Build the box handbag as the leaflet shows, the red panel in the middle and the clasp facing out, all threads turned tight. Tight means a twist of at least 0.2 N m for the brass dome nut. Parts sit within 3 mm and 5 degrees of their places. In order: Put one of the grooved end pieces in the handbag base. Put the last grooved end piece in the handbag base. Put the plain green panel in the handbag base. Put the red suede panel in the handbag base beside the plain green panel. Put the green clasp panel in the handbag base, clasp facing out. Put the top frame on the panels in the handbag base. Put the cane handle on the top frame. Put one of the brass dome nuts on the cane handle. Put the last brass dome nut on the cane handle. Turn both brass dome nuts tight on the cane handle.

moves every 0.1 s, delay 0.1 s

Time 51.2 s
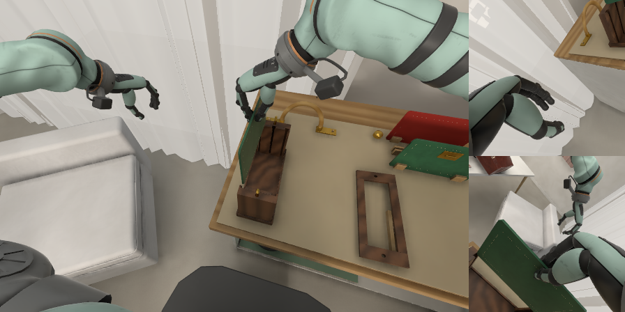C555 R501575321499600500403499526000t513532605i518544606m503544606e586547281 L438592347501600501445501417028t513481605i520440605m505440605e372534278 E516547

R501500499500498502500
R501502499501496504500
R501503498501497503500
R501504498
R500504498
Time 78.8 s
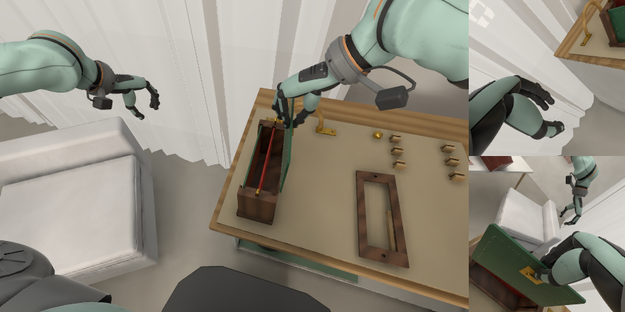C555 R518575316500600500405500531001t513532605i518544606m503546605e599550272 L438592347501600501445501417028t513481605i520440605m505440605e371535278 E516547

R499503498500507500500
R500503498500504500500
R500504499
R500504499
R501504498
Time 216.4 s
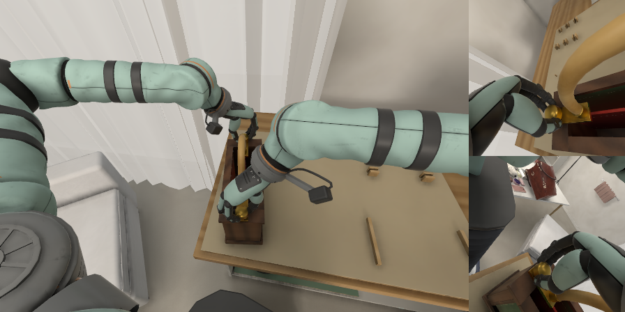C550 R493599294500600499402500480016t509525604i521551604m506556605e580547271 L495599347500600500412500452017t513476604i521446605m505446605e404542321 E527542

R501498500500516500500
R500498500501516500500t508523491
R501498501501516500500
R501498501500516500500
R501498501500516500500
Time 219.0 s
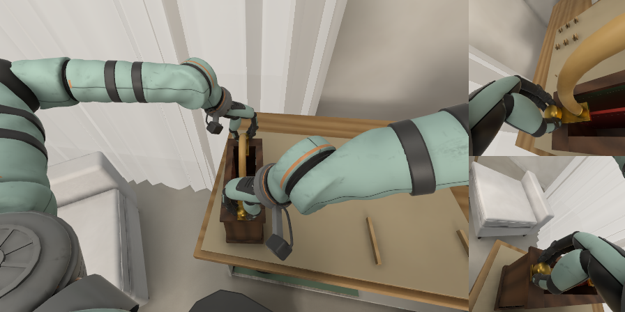C549 R493599295499600499419500558017t513524604i520551604m508556605e577523267 L496599347500600500413500452017t513475604i520446605m505445606e404542321 E527542

Lt501476490i498513495m500514493
R502499502501503499500
R503499502501509499500 Lm500514494
R503498502501514499500
R502498503500511500500
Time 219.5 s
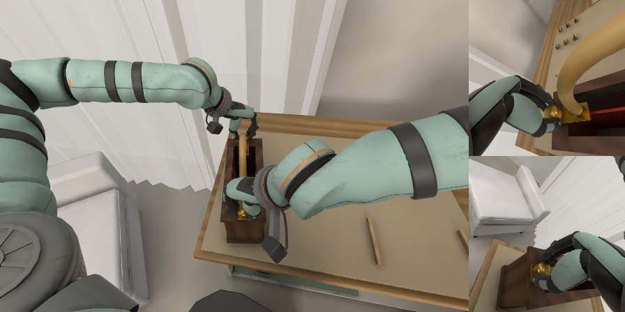C549 R493599295500600499424500565017t513524604i520551604m508556605e577523267 L496599347500600500413500452017t513475604i520446605m505445605e404542321 E527542

Rt507526490i498491498m497482492
Rt495518493i499494498m498490496
Rt494509497i499493498m499495499
Rt495508497i499490497m499495499
R501498498t497509496m499494498
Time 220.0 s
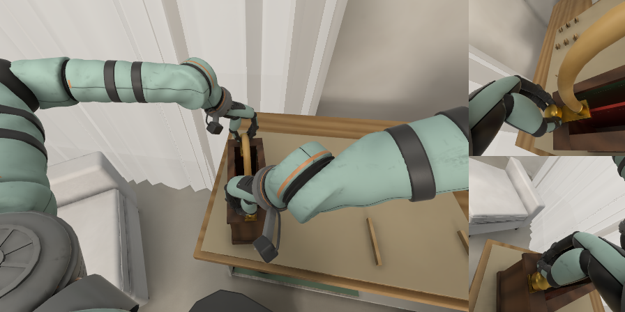C550 R493599296500600499428500570000t518542599i519548605m506544602e576523267 L496599347500600500413500451017t514475604i520445605m505445606e404542321 E527542

R501499498500500500500t497509496i499488496m499493497
Rt498510496m499492497 Lt498477491
Ri498488495
Rt498511495i498487495
Rt498508496i498489496m500494497 Lt499488496i499507498m500507497
Rt497497501i499497498m500502500 Lt500499500i500500501m500501500
Rt496484504i500506500m500510502 Lt500501500i500499500m500499500
Rt496480504i500509500m500512502 Lt500501500i500499500m500498500
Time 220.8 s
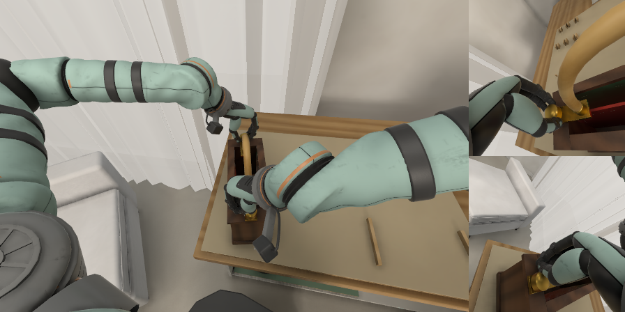C550 R493599296499600499428500570000t516542599i520549605m505546603e576523267 L496599347500600500413500452020t514477604i520444606m505444606e404542320 E527542

Rt496479505m500511502 Lt500502499i500498499
Rt496478505m500505501 Lt500503500m500498500
Rt496480504i499501500 Lt499506500i499495499m500495499
Rt495482503
R502500500t494485502 Li499497500m500497499
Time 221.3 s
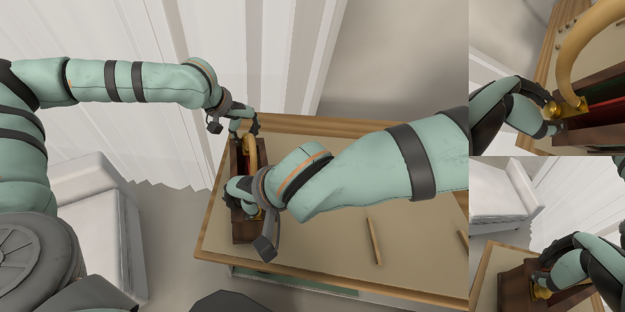C550 R493599296499600499428500570021t515523604i520556605m505556605e576523268 L496599347500600500412500452030t514481604i520438605m505439606e404542321 E527542

Li500501500m500499500
Rt494498500 Lt499501500m500501500
Rt494502499 Li500502500
R501496499t497506499
R501490499501500500500t498509499
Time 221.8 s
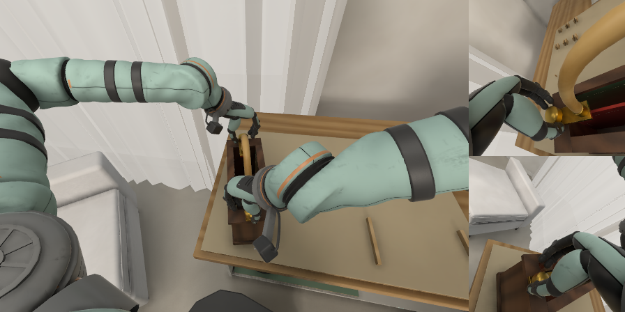C550 R493599296499600499428501570032t511512605i520556605m505556605e576523267 L495599347500600500412500452032t513483604i520438605m505438605e404542321 E527542

R501485499t498510499
R500484499501500499500t499512499
R500485499t500510499
R500486499t502504500
R500489498t502501500
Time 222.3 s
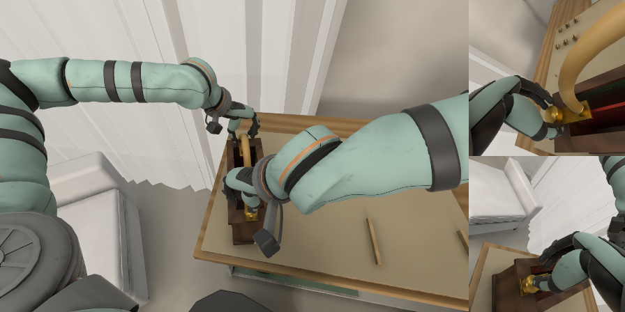C550 R493592296500600500429500570020t510524604i520556605m505556605e576518265 L495599347500600500412500452032t513483604i520438605m505438605e404542321 E527542

Rt502499500
hold
hold
R503499499500494500500t501497500i500502500m500503500
R505499498500487500500t500492500i500508500m500508500
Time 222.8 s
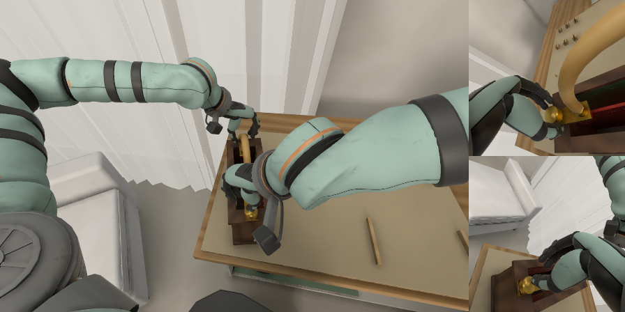C550 R493590296500600500426500567021t512523604i520556605m505556605e577516264 L495599347500600500412500452032t513483604i520438605m505438605e404542321 E527542

R507499497500482500500t500492500
R508498498500480500500
R507498498500483500500
R505499498500488500500
R502499498501493500500
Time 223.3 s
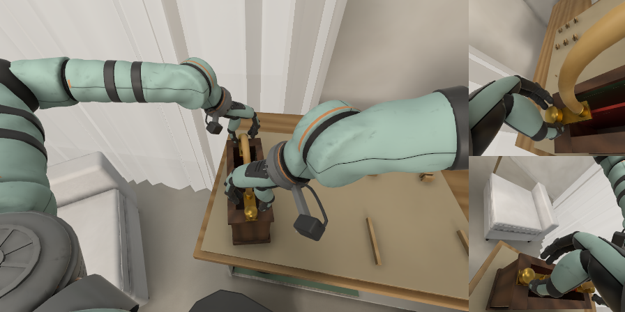C550 R497590295500600500409500541036t512515604i520564605m505564605e583522263 L495599347500600500412500452032t513483604i520438605m505438605e404542321 E527542

hold
R501499498500500500500
hold
R501501498
R500508498 L500498499500499500500
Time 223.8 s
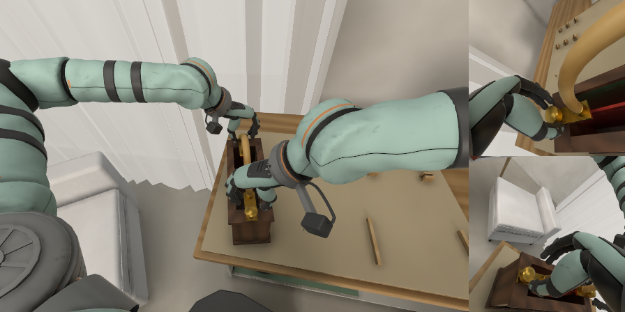C550 R497590295500600500408500539036t512515604i520564605m505564605e584523263 L495599347500600500412500452032t513483604i520438605m505438605e404542321 E527542

R500516499 L499498499500498500500
R500518499 L499499499501498500500
R500516498500500500500
R500509498
hold
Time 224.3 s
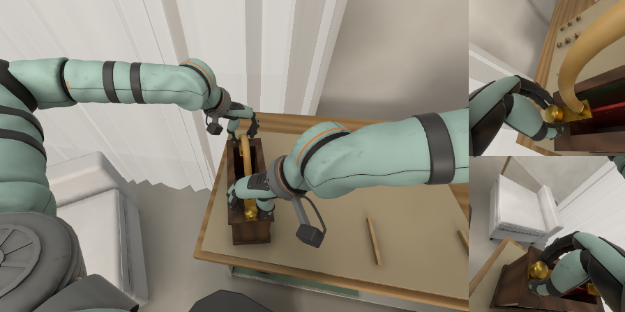C550 R497599295500600500408500539036t512515604i520564605m505564605e583527265 L495599347500600501414500450032t513483604i520438605m505438605e403542320 E527542

hold
Rt500503500i500498500m500497500 Lt500498500i500502500m500502500
Ri500499500m500499500 Li500501500m500501500
Rt501508499i500497500m500497499 L500498499t500493499i500503499m500503499
Rt500501500i500499500m500499500 Lt500499500i500500501m500501500
Rt500504499i500498499m500497499 Lt500496500i500502500m500503500
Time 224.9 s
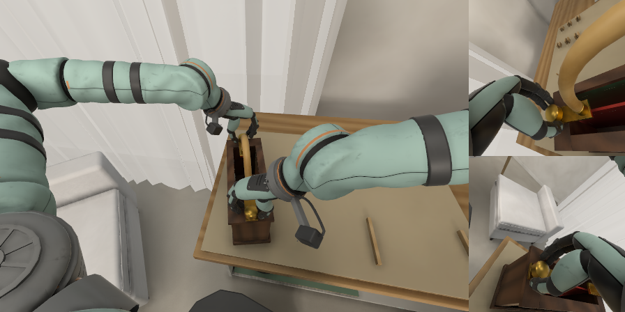C550 R497599295500600500408500539029t513520604i520562605m505561605e583528266 L495599347500600501414500450026t513479604i520441605m505440605e403542320 E527542

Rt500499500i500498500m500499500 Lt501492498i500505499m500505499
Rt500503500m500499500 Lt500502501i500501500m500499501
Rt501507499i500497500m500497500 Li500498501m500498501
Rt500498500i500499500m500500501 Lt500504501i500497501
Lt500502500m500499500
Ri500501500m500501500
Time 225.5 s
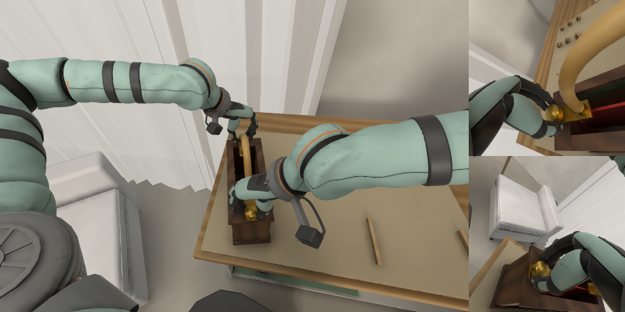C550 R497599295500600500408500539025t513521604i520559605m505559605e583528266 L495599347500600501414500450028t513481605i520440606m505441606e403542320 E527542

Rt500498501
hold
R500499498500501500500i500501500m500501500 L501499498500498500500i500499500m500499500
R500499497500502500500 L501499498500494500500
R500499497500502500500e498497500 L501499498500494500500
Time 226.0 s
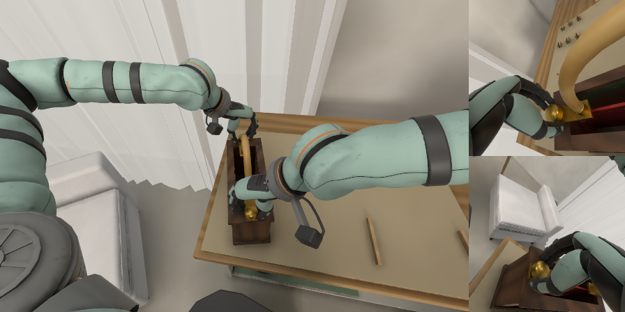C550 R497599295500600500408500540029t513518605i520560605m505560605e583528266 L495599347500600500414500449029t513482605i520440606m505440605e403542320 E527542

Re498497500 L500498499500497500500
L500498499
hold
Rt500507499i500496500m500495500 Lt500495500i500506500m500505500
hold
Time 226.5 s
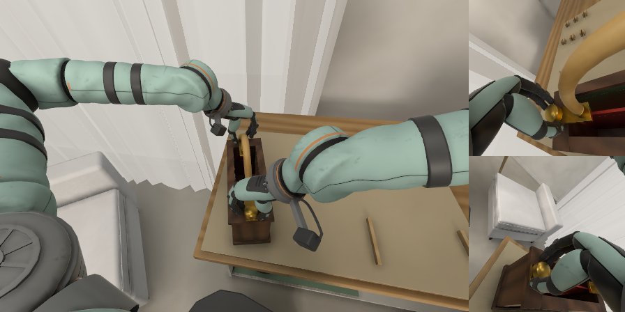C550 R496599295500600500409500542029t513518605i520560605m505560605e582526265 L495599347500600500417500444029t513481604i520439606m505440605e404542321 E527542

Rt500506500i500496500m500495500 Lt500495500i500507500m500505500
Rt500499500i500496500m500495500 Lt500501500i500507500m500505500
Ri500496500m500500499 Lt500501500i500502500m500505500
Ri500496500m500500499 Lt500494499i499504499m500502499
Rt500505499i500499500m500497499 Lt501483496i498508497m500505497
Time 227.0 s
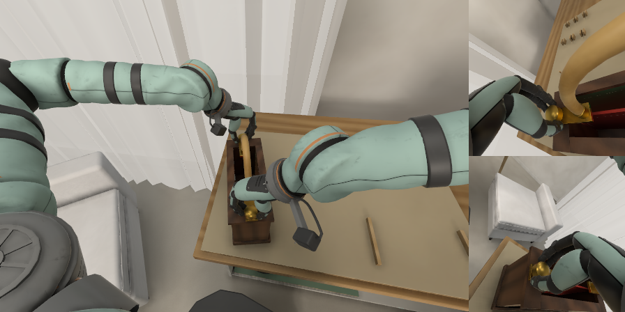C550 R496599295500600500409500542022t513521605i520554605m505556605e582526265 L495599347500600500417500444020t513479605i520446606m505446606e404542321 E527542

Rt501515496i499495498m500492498 Lt502474491i498513495m499510495
Rt501516496i499494498m500491498 Lt503473490i498514495m499512495
Rt502517495i499493498m499491497 Lt503473490i498515495
Rt502518494m499490496 Lt503474490m500512495
Ri499492498
Rt502519494m500489496
Rt502522493i498491497m500488495
Rt503524491i498490496m499486494
Rt503525490i498489496 L500498499500504500500
L500498499500510500500
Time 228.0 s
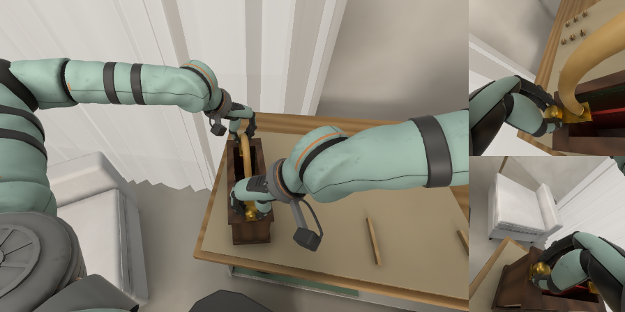C550 R496599295500600500409500541017t513524604i520552605m505554605e582526266 L495599347500600500417500445017t514476605i521447606m505447605e404542321 E527542

L500498498500514500500
L501498498500516500500
L501498498500516500500t499474490i497516494
L501498497500516499500
L501498497500516500500
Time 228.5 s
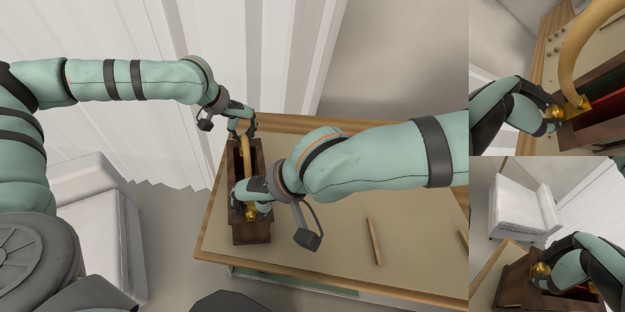C550 R496599294500600500409500541017t513524604i520552605m505554605e582526265 L495599347500600500405500469016t513476604i520446606m505448605e403543320 E527542

L500498497500516500500
L500498496500516500500
L501498496500516500500
L501498496500517500500
L500498496500517501500
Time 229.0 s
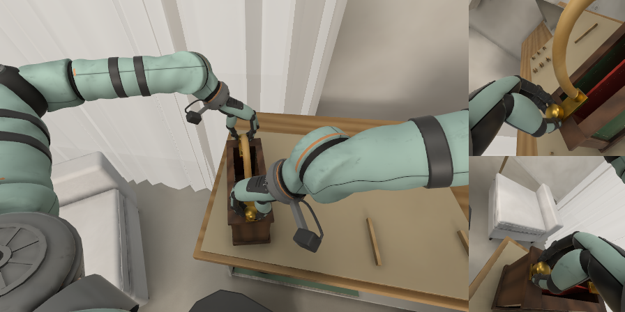C550 R496599294500600500409500541017t513524604i520552605m505554605e582526265 L495599347501600500400501499016t513476604i520446606m505449605e404545321 E527542

L500498496500516501500
L500498496500516500500
L500498496500513500500
Li497518493m500508496
hold
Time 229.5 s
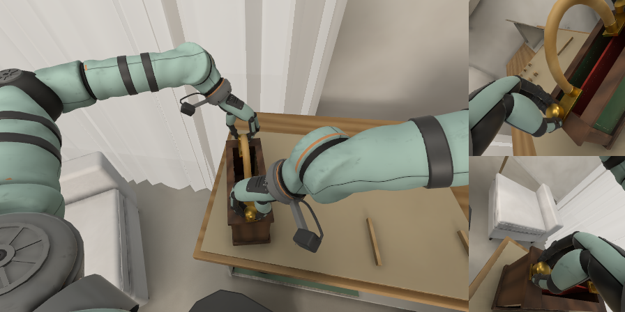C550 R496599294500600500409500541017t513524604i520552605m505554605e582526265 L495599347501600500403501524016t514476604i520445606m505449605e407549323 E527542

hold
L500498495500509501500
L500498495500516501500
L500499495499511500500
hold
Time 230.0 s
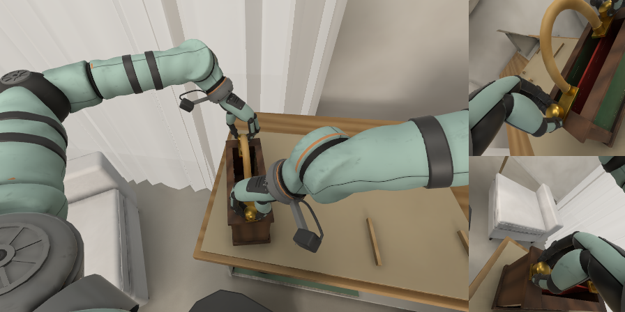C550 R496599294500600499409500541017t513524604i520552605m505554605e582526265 L495599347501600500407501537016t515476605i519445606m504450604e409550324 E527542

L500498495t498475490m501507497
L500498495500501501500
Rt501525490i498490496m500486493 L500498495500503501500
L500499495500509501500t497475490
L500499495500514501500e512502506
L500498495500510500500
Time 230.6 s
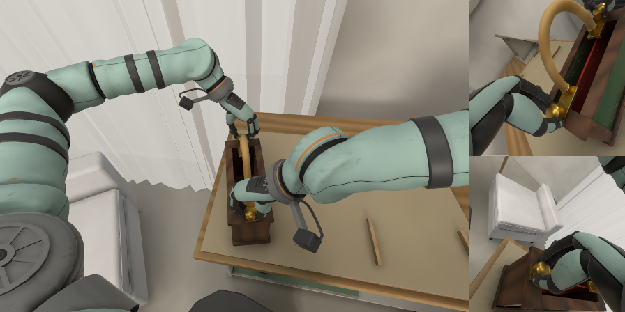C550 R496599294500600500409500541017t512524604i520552605m506554605e582526265 L495599347501600501411500545016t515477605i518446606m505449605e412550325 E527542

hold
L500498495500502501500t496474489i499517494
hold
hold
Rt502519494i499493498m499489496 Lt496480493i499513496m500505498
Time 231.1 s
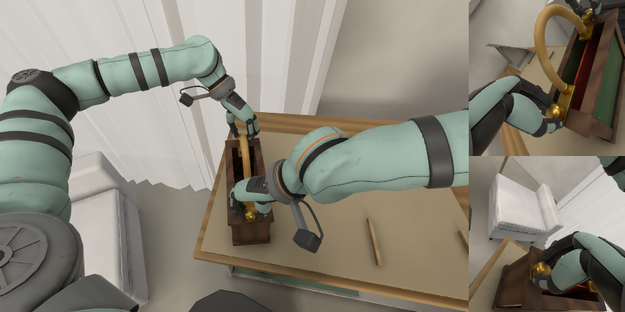C550 R496599294500600500409501541017t512524604i520552605m506554605e582526265 L495599347501600501414500550016t514477605i519446606m505450604e412550325 E527542

Rt500507499i500497500m500496499 Lt499493498i500504499m500502499
Rt500499500i500501500m500501500 Lt501500500i500499500m500499500
Rt500499500 Lt501501500i500499500m500498500
Rt500499499i499502499m500502499 Lt500501500i499498500m500498500
Rt500498500i500502500m500502500 Lt500501500i499497500m500498500
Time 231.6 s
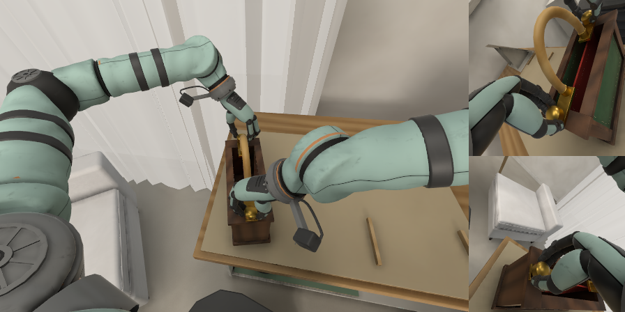C550 R496599295500600500409500541021t512522605i520554605m506556605e582526265 L495599346501600501414500551021t514480605i519445606m505447605e412550326 E527542

Rt500495500i500505500m500505500 L500499498t500504500i500494500m500494500
Rt500496500i500506500m500504500 Lm501492500
Rt500498500i500504500m500502500 Lt499502499i501497499m501494500
Lt499500499
Lt499499500
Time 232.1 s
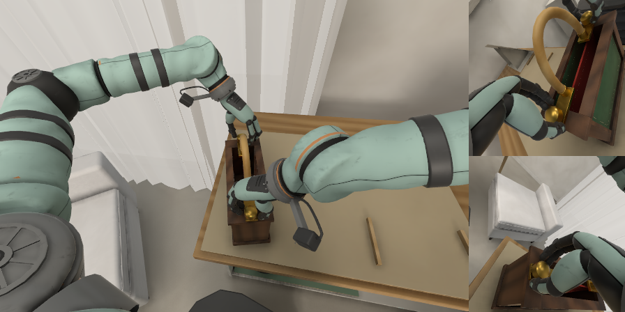C550 R496599295500600500409500542030t512518604i520560605m506561605e582526265 L495599346500600500414500551031t513483604i519439605m506439605e412550326 E527542

Li501500500
hold
Lt500499500
hold
L500498499500496500500
L500499499500479500500
R500499498500499500500 L500499499500460500500
L500498498500452500500
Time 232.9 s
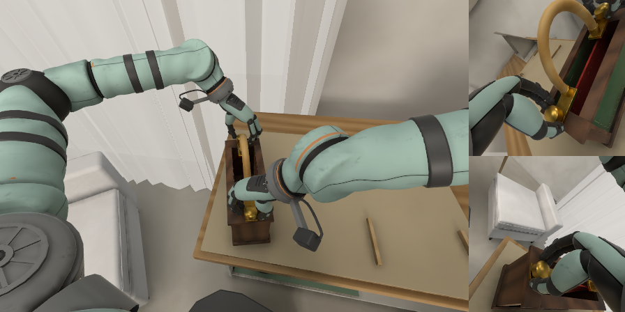C550 R496599295500600500409501541030t512518604i520560605m506561605e582526265 L494599346499600500402499521030t513482604i520439605m506439605e407548323 E527542

R500498498 L500497498500450500500
L500497498500450500500
L501498499501454499500
L501498500501471499500
hold
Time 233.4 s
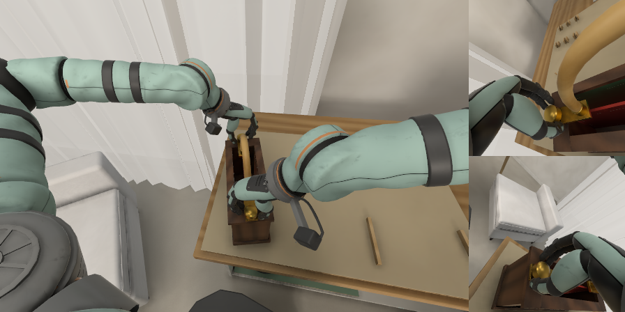C550 R496599295500600500409501541030t512518604i520560605m506561605e582527266 L494599347500600500416499446030t513482604i520439605m506439605e403541320 E527542

hold
Rt500504500i500498500m500497500 L500498498t500497500i500503500m500502500
Rt500506500i500496500m500495500 Lt500495500i500505500m500504500
Li500505500m500504500
Rt500505500i500496500m500495500 Lt500496500i500505500m500504500
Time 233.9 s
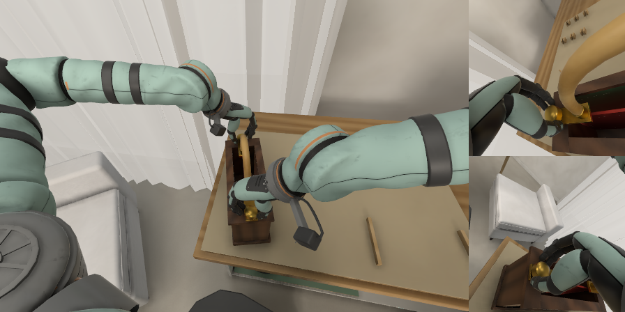C550 R496599295500600500409501541024t512521605i520558605m506557605e582526265 L494599346500600500418500443025t513479605i520442605m506442605e403541320 E527542

Rt500499500i500497500m500495500 Lt500501500i500505500m500504500
Ri500496501m499500500 Li500505500m500504500
Li499500500m500502500
Ri500495500 Lt501488498i499504499m500503499
Rt501510498i499496498m500494498 Lt502479494i498509497m499507497
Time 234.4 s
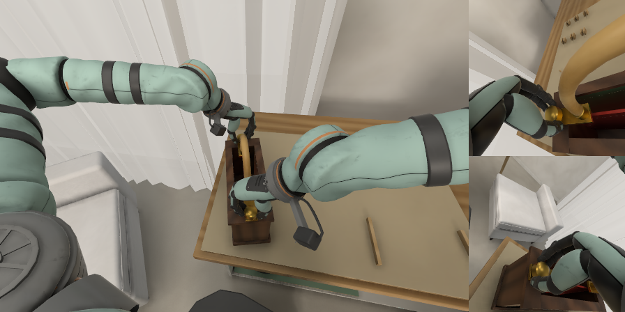C550 R496599295500600500409501541022t512521605i520554606m505556606e582526265 L494599347500600500418500443022t513480605i520446606m506446605e404541320 E527542

Rt502516496i498494497m500491497 Lt502473490i498513495m499511495
Rt501513497i499495498m500493498 Li498514495
Rt501515496i499494498m500492497 Lt503475491i498515495m500512495
Rt502517495i499493498m500491497
Rt502518494i498492497
Rm499490496 Lt503474490
L501498498500501500500
Rt502519494 L501498498500507500500
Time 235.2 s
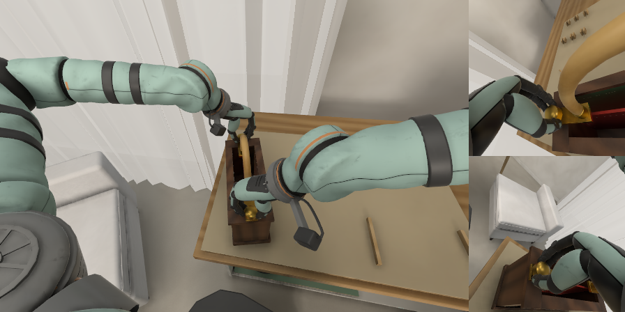C550 R496599295500600500409501541018t512523604i520553605m505554605e582527265 L494599347500600500418500443017t512477604i521447605m506447605e404541320 E527542

Rt502521493i499490497m500489496 L501498498500515500500
Rt502524491i499489496m500487494 L501498498500518500500
Rt502525490 L501498498500518500500
L501498497500518500500
L501498497500519500500
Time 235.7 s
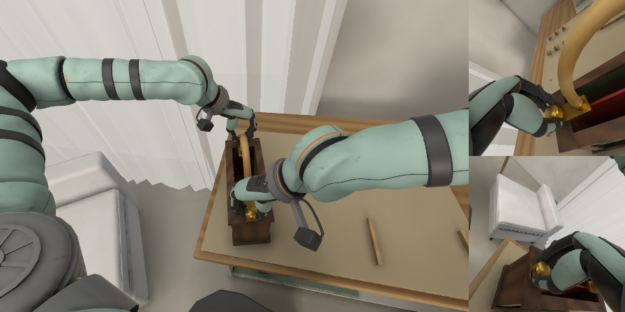C550 R496599294500600499409501541017t513524604i521552605m506554605e582526265 L494599347499600500405499468016t515476604i521447606m505448605e403542320 E527542

L501498497500519499500
L501498497500517499500e504503503
L501498497500511500500t496476490i497515494m500509496
hold
Lt493476491i497516494
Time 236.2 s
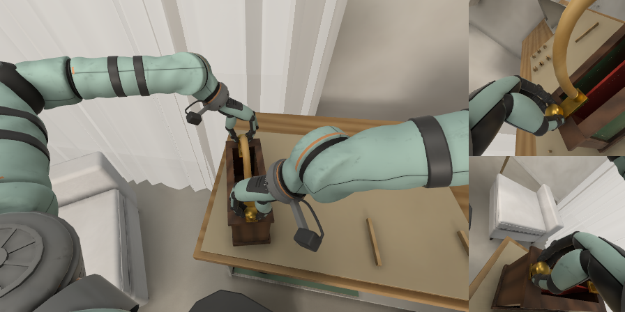C550 R497599294500600500409501541017t513524604i521552605m506554605e582527265 L494599347500600500400500494015t519475604i521446606m504449604e404544321 E527542

hold
L500497496500502500500
L500497496500508500500t492476490
L501498497500514500500
L501498496500511500500t491477491
hold
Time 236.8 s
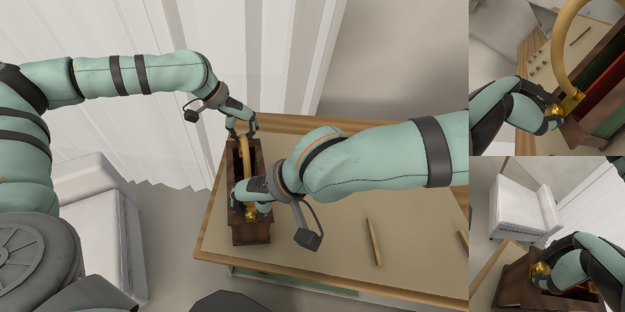C550 R496599294500600499409501541017t513524604i521552605m506554605e582526265 L495599347500600500400500504015t519475604i522446606m504448605e405545321 E527542

hold
Rt501521492i498491497m499488495 Lt493477490i497514494m500512494
Rt501517494i498494498m499490496 L500498500501502500500
L500498501501509500500
L500498501500514501500
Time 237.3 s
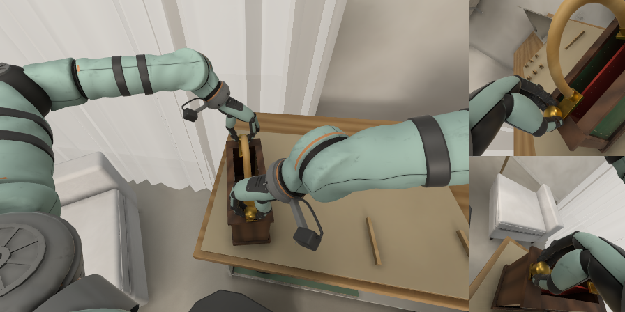C549 R496599295500600500409500541017t513524604i521552605m505554605e582527266 L495599346501600500400501509015t516475604i521448605m505447605e405545322 E527542

L500498501500510500500
Rt501517495 L500498501500504500500t491477490i497513495m500512495
hold
hold
Rt503520493i498491498m500487495 L500498501501508500500
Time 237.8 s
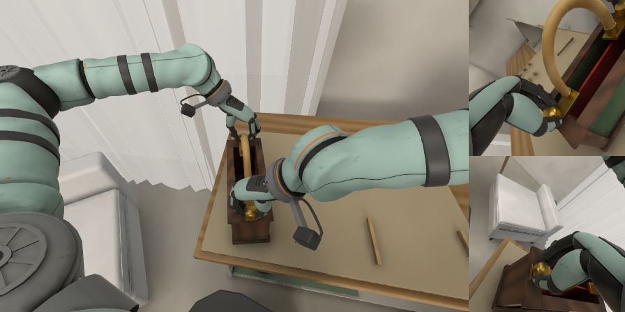C549 R496599295500600500409500541017t512524604i520553605m505555605e582527266 L495599347501600499402501522014t516474604i521449605m504446605e407547323 E527542

Rt503523491i498490497m500486494 L501498501501515500500
Rm500485493 L501498502500511501500
Rt503523491i498490496 Lt490478490i497510496m501514493
L500498501
Lt489478490m501513494
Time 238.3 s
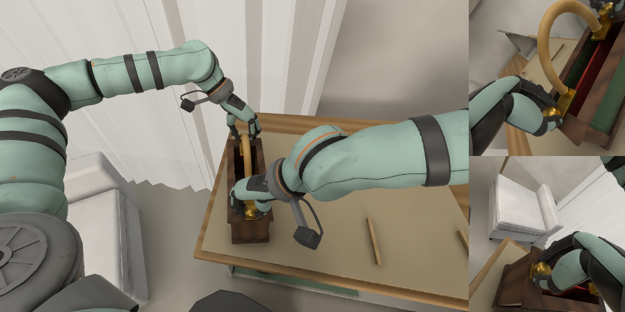C549 R496599295500600500409500541016t512525604i520552605m505555605e582527266 L495599347500600499406500535014t517474604i521449604m505445605e410549325 E527542

R500499499 L500499500500500500500
R500499498 L501498500t493481492i499506498m498516493
hold
hold
Rt505520493i499493498m499486494 Lt496484494i499504499m498513495
Rt502509498i500497499m500494498 Lt498493498i500501500m499506498
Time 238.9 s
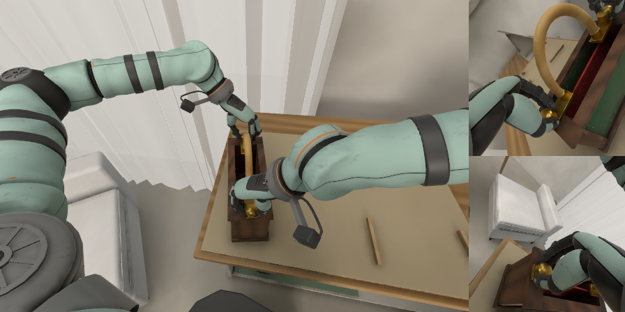C549 R496599295500600500409500541016t511525604i520551605m505556605e582527266 L495599346500600499406501535012t512473603i519453604m507444606e410549325 E527542

Rt500499500i500501500m501500500 Lt500501500i500499500m500499500
Rt500499500m500501500
Rt500498500i500502500m500501500 Lt499501500i500498500m500498500
Rt500498500i500502500m500501500 Lt498501500i500498500m500498500
Rt500495500i500504500m500504500 Lt498504500i500495500m500496500
Rt501495500i500506500m500504499 Lt499506500i500490501m499497500
Rt502496500i500507500 Lt499506500i500490501
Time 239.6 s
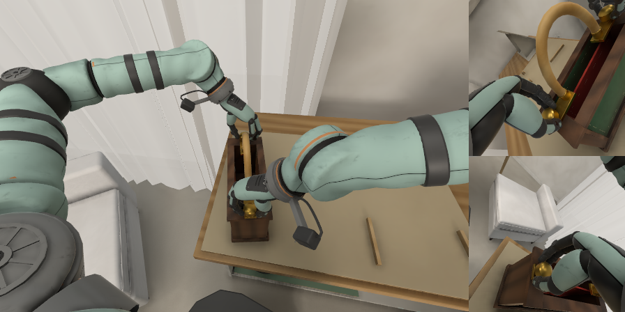C549 R496599295500600500409501541024t510522604i520555605m506560606e582527266 L495599347500600499406501535020t513477604i520449604m507441606e410549325 E527542

Ri500504500m500501499 Lt500505500i500494501
Rm500499500 Lt501502500m499500499
Lt501500500
Li500499500
Rm500499500
hold
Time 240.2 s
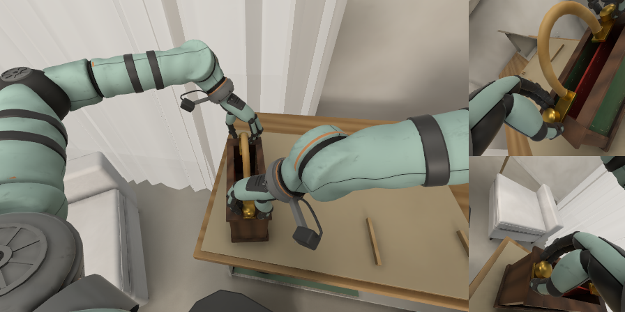C550 R496599295500600500409501541031t512518604i520561605m506561605e582527266 L495599347500600499406501535031t513483604i520439605m506439605e410549325 E527542

Rm500501500 Li500499500
Rm500501500
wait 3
R501494498m500499500
R501488498
R500486498
R500485498
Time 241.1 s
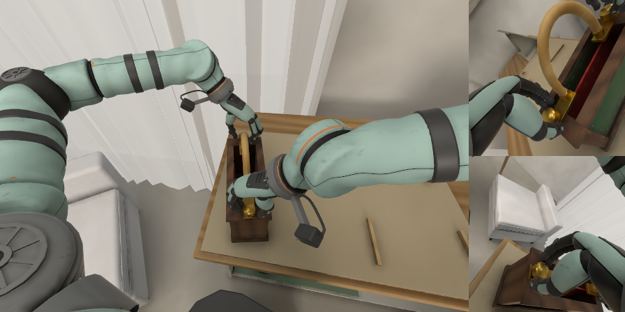C550 R496596295500600500409501541031t512518604i520561605m506562605e582524264 L495599347500600499406501535031t513483604i520439605m506439605e410549325 E527542

R500485498
R500487498
R500491498
hold
hold
